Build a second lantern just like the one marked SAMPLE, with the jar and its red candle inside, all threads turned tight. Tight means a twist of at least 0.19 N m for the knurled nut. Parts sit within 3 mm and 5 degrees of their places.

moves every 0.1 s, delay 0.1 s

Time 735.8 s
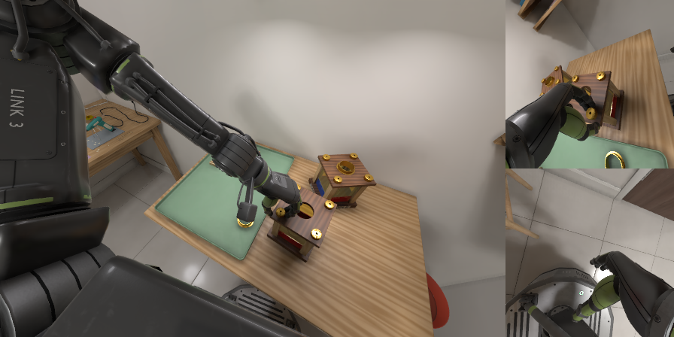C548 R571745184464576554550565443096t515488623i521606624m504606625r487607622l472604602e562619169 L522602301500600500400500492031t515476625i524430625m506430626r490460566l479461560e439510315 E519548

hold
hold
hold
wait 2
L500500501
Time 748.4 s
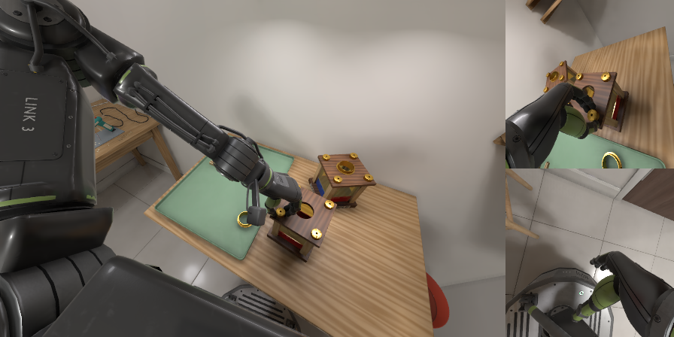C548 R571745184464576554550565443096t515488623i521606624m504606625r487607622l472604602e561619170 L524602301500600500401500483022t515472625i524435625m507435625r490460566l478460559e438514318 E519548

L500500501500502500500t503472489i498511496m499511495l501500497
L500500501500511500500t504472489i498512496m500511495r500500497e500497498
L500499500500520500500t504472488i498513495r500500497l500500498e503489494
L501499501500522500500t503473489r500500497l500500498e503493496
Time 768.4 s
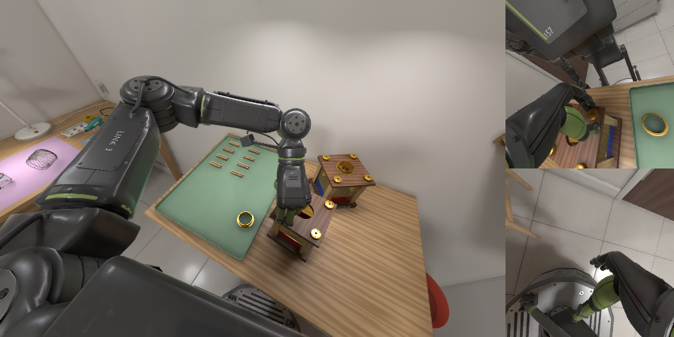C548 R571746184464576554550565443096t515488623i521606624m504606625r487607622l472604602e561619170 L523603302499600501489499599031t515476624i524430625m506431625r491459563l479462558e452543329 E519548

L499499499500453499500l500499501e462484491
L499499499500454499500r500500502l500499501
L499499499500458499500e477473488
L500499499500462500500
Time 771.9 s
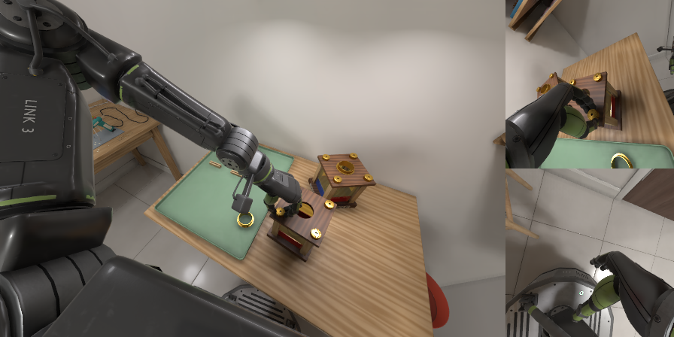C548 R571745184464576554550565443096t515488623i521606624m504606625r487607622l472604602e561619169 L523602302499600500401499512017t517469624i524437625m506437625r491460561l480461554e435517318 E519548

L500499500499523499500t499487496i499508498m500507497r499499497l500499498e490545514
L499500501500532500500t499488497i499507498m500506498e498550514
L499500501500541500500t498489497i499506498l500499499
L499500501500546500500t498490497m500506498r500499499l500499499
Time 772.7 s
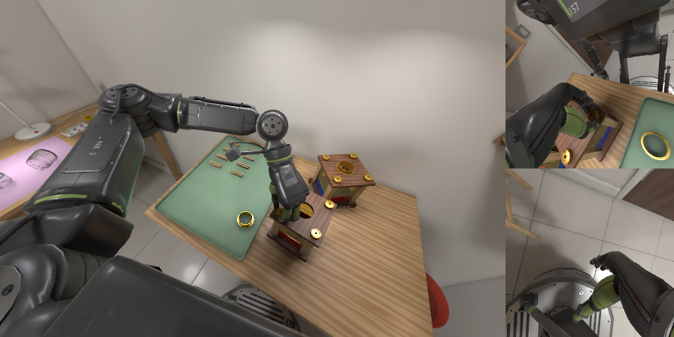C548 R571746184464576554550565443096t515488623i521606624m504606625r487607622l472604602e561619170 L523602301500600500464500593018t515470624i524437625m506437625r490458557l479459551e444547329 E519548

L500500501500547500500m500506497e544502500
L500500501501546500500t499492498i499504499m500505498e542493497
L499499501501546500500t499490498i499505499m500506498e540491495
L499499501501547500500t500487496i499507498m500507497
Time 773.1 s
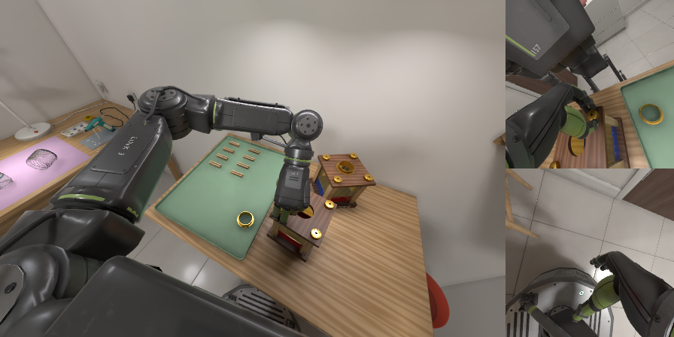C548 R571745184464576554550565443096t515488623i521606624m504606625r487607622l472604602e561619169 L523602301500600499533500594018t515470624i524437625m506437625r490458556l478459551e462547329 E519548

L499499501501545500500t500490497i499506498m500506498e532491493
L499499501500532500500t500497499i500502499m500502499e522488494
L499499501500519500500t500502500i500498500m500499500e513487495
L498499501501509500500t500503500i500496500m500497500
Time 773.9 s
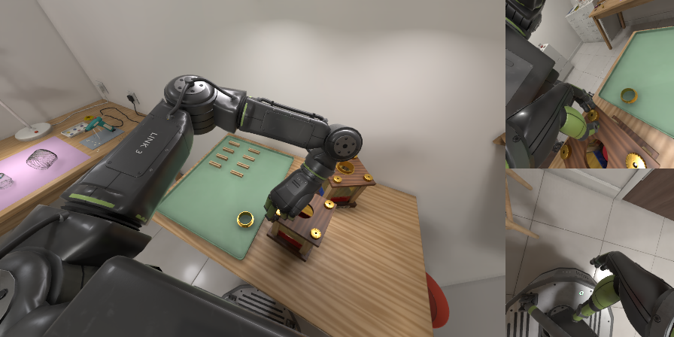C548 R571746184464576554550565443096t515488623i521606624m504606625r487607622l472604602e561619169 L523602302500600500582500557028t515475624i524432625m506432625r490458556l478459551e475541326 E519548

L499500500500457500500r500502506l500501504
L498500500500454500500r500501504l500501503
L498499500500454500500r500500503l501501504e461500504
L499499500500454499500m501500500r500500502l501501504
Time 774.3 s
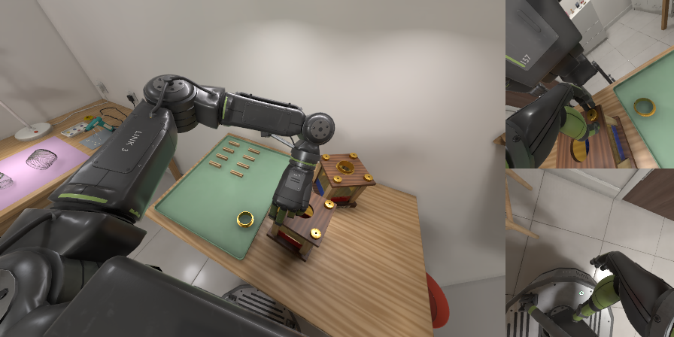C548 R571745184464576554550565443096t515488623i521606624m504606625r487607622l472604602e561619169 L523602302499600501535500594030t515476624i524431625m506430625r490460561l478460555e463542328 E519548

L499499500500455499500r500500502l501500504e458494499
L499499499500454499500r500500502l500500502
L499499499500454500500r500500502e461487493
L499500500500454500500r500500502
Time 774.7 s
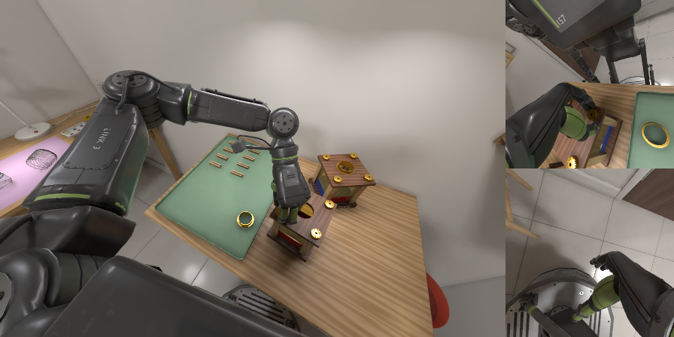C548 R571745184464576554550565443096t515488623i521606624m504606625r487607622l472604602e561619169 L523602302499600501466499594030t515476624i524431625m507430625r490460564l479461559e446540328 E519548

L499499500500454499500e470476488
L500499499500458499500
L500499499500463500500
L500500499500469500500e504457484
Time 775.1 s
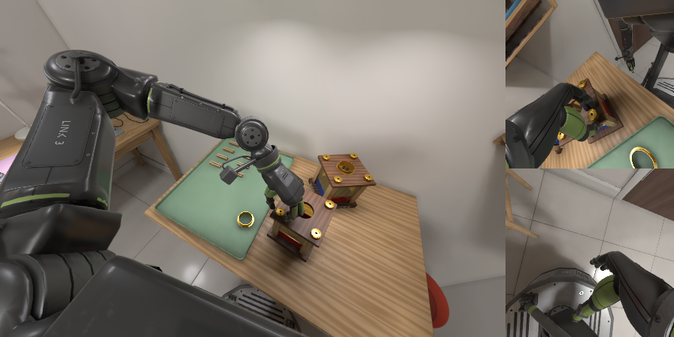C548 R571746184464576554550565443096t515488623i521606624m504606625r487607622l472604602e562619170 L523602302500600500415500552030t515476624i524431625m507430625r490460566l479461559e434530323 E519548

L500499499500479500500
L501499500500487500500
L500500501500490500500e514473488
L500500501500490500500
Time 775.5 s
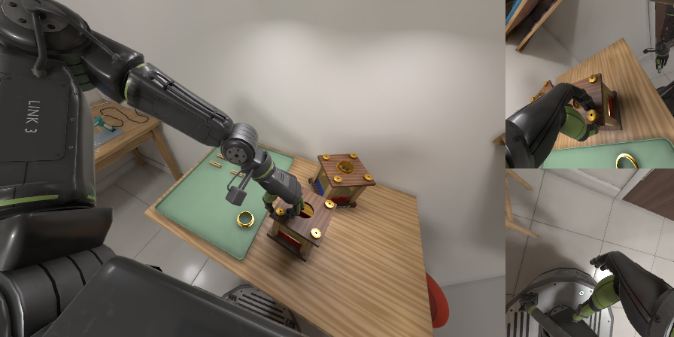C548 R571746185464576554550565443096t515488623i521606624m504606625r487607622l472604602e561619170 L523602301500600500402500520030t515476624i524431625m507430625r490460566l479461559e437515318 E519548

L501499502501489500500e525466481
L500499499500491500500e520475484
L499500498499491500500
L499500499499490500500
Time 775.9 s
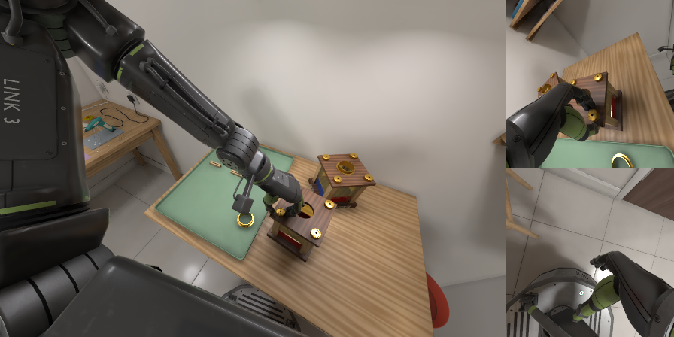C548 R571746184464576554550565443096t515488623i521606624m504606625r487607622l472604602e562619170 L523602301500600500400500506030t515476624i524431625m507430625r490460566l479461559e445502311 E519548

L499499503500489500500t500496500i500504500m500505500
L499499502500488500500
L500499501500488500500i500504500m500506500
L500500500500492500500t499497500i500504500
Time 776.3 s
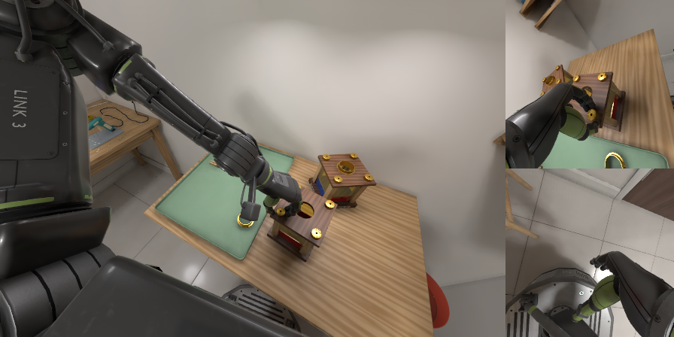C548 R571745184464576554550565443096t515488623i521606624m504606625r487607622l472604602e562619169 L523602301500600500401500490025t516473624i524433625m507434626r490460566l479461559e439511316 E519548

L500500500t499497500m500501499
Lt500494499i499503499m499505498
L499500501500503500500t502481494i498509497m499511495r500499498l501499498e499502501
L499500501500512500500t504470488i498514495m499516493r500500497e498499499
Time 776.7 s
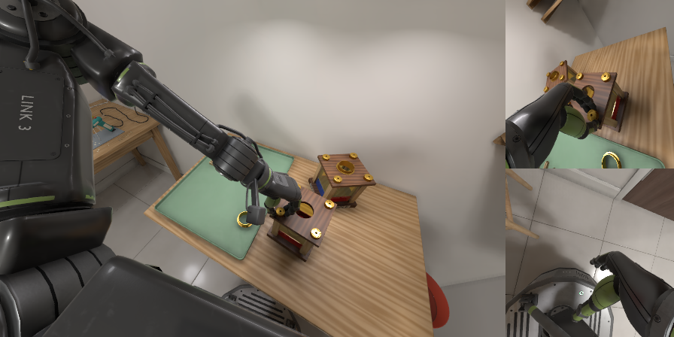C548 R571745184464576554550565443096t515488623i521606624m504606625r487607622l472604602e562619169 L523602301500600499401500483020t515471624i524436625m507435625r490460566l479461559e438513317 E519548

L499500500500521500500t503474490i498512496m499514494l501500497e504489494
L500499501500522500500t503474490i498514495m499515494r500500497l500500497e504493496
L501499501500519500500t502476490m500515494r500500497
L500499501500518499500t500478491i499512496m501512495r500500497l500500498e483533514
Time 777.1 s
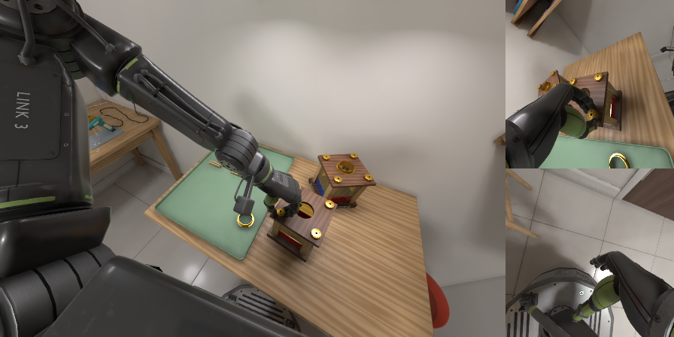C548 R571745184464576554550565443096t515488623i521606624m504606625r487607622l472604602e562619169 L523602301499600500400499508016t517469624i523437625m505438625r490460563l479461556e439511316 E519548

L499499500500518499500t498480493i499510497m501509497r500500497l500499498e482542516
L499499500500519500500t498483495i499508498m500508497l500499498e486544515
L499499500500526500500t498485495i499507498r500499497l500499498e493548514
L499499501500536500500t498487496i499506498m500507497l500499498
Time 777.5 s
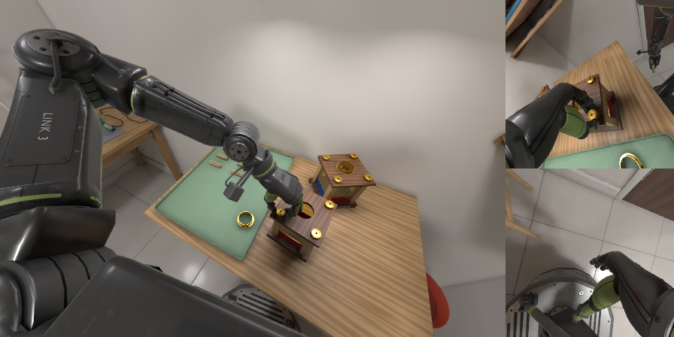C548 R571745184464576554550565443096t515488623i521606624m504606625r487607622l472604602e562619169 L523602301500600500406500534017t517469624i524437625m506437625r490460559l479460554e432527322 E519548

L499499501500543500500t498490497i499505499m500506498
L500499501500547500500t498492498r499499499l500499499
L500499501500547499500t498490497i499506498l500499499e536516509
L499500501500547499500r499499499
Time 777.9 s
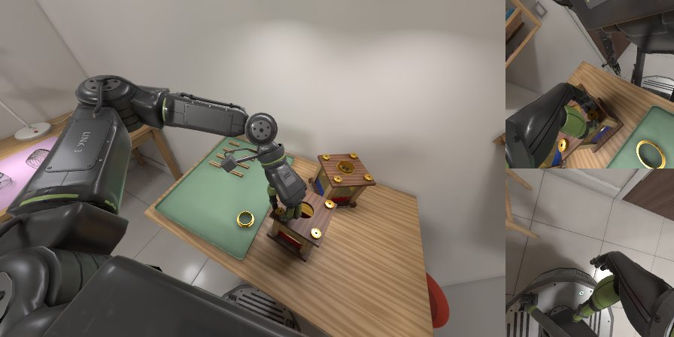C548 R571745184464576554550565443096t515488623i521606624m504606625r487607622l472604602e562619169 L523602302499600500442500582018t516470624i524437625m507436626r490459557l478459552e439543327 E519548

L499500501500546500500e542506504
L500499501500547501500t499491498i499504499r500498499
L500499501501547500500t499490497i499505499e543498499
L499499501501546500500e540492496
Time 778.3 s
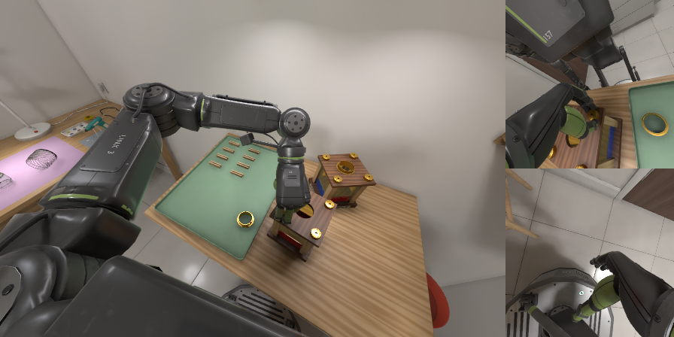C548 R571745184464576554550565443096t515488623i521606624m504606625r487607622l472604602e562619169 L523602302500600499509501600018t515470624i524437625m507437626r490458556l478458551e456547329 E519548

L499499501501546500500
L499499501501546500500e534495493
L499499501500538500500t500495499i500502499m500503499e526491493
Re497500501 L499499501500524500500t501500500i500499500m500499500e517486494
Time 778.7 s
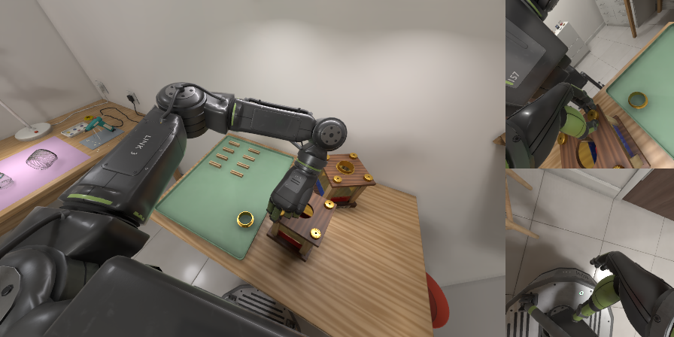C548 R571746184464576554550565443096t515488623i521606624m504606625r487607622l472604602e561619169 L523602302500600500572500570018t515470624i524437625m507437626r490457556l478458551e472545327 E519548

L499499500501512500500t500502500i500497500m500498500
L499499501501504500500t500504500i500496500m500496500
L498500501t499506500i500494500m500493499r500502502l500501502
L499500500500500500500t500504500i500496500m500495499r500501504l500501503
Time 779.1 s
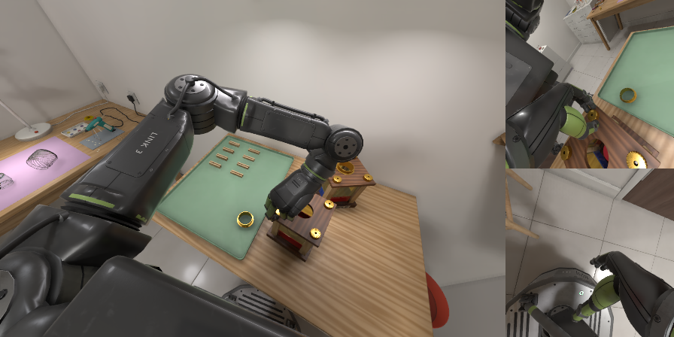C548 R571746184464576554550565443096t515488623i521606624m504606625r487607622l472604602e561619170 L523602302500600500586500551023t515472624i524434625m507434626r490457556l478458551e476541325 E519548

L499500500m500498499r500502507l501502506
Ll500501503
Lr500501503l501502503
Lr500500502l501501503
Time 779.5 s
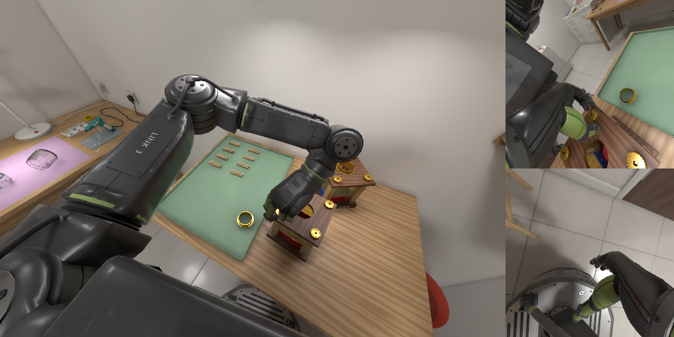C548 R571746184464576554550565443096t515488623i521606624m504606625r487607622l472604602e561619170 L523602302500600500586500551031t515476624i524430625m507430625r490459562l478460556e476541325 E519548

Lr500500502l501501503
L498499500r500500502
Lr500500502l500500501
hold
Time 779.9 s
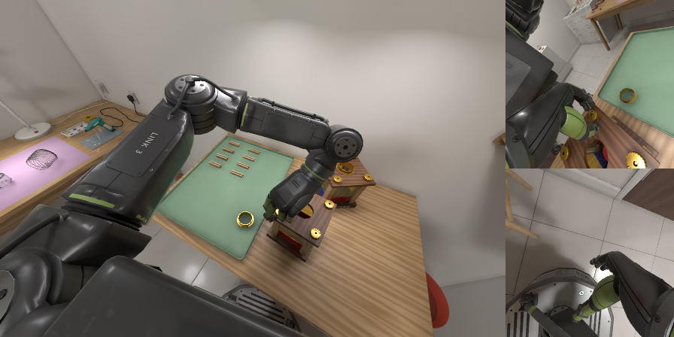C548 R571746184464576554550565443096t515488623i521606624m504606625r487607622l472604602e561619170 L523602302500600500586500551031t515476624i524430625m507430625r490459564l479461559e476541325 E519548

hold
L499500500500488500500r500501501e495497501
L499500500500475500500
L499499501500465500500
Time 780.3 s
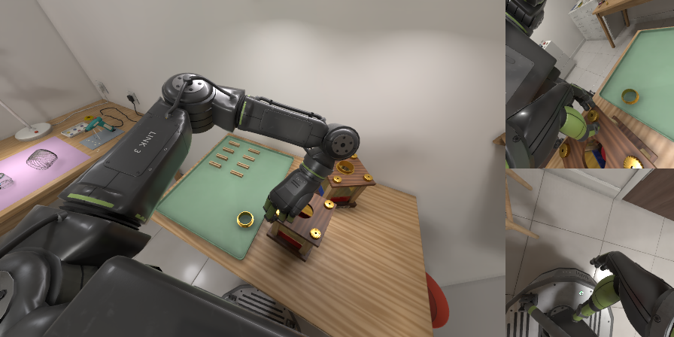C548 R571746184464576554550565443096t515488623i521606624m504606625r487607622l472604602e561619170 L523602302500600501579500562031t515476624i524430625m507430625r490460566l479461559e475541326 E519548

L498499501500458500500e471501506
L498499500500455500500
L499499500500454499500e461499504
L499500500499454499500e459496501
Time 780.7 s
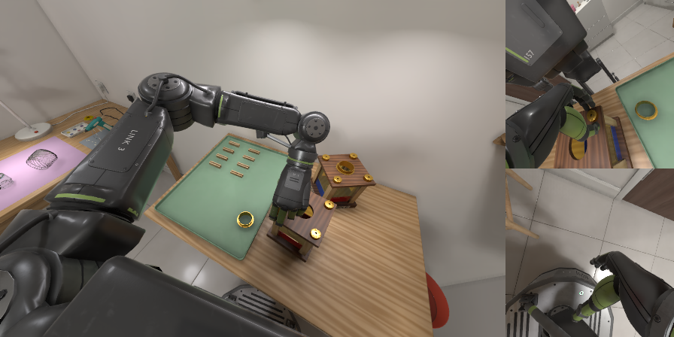C548 R571746184464576554550565443096t515488623i521606624m504606625r487607622l472604602e561619170 L523602302499600501527499596031t515476624i524430625m507430625r490460566l479461559e463541328 E519548

L499499500499453500500
L499499499500453500500e459491496
L499499499501454500500
L499499500501455499500e465482490
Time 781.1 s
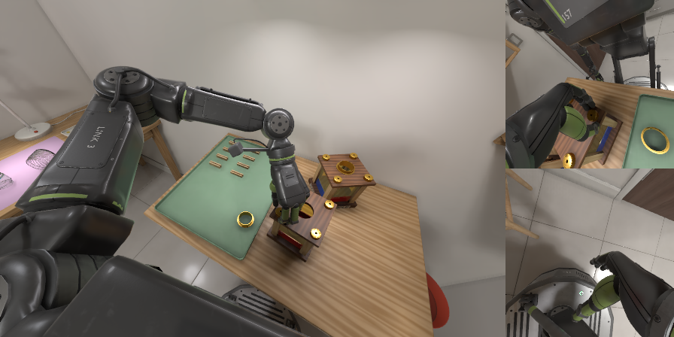C548 R571746184464576554550565443096t515488623i521606624m504606625r487607622l472604602e561619169 L523602302499600500458499591031t515476624i524430625m507430625r490460566l479461559e446539328 E519548

L499500500500455499500
L500499499500457500500e482468486
L500499499500460500500e497453482
L500499499500469499500
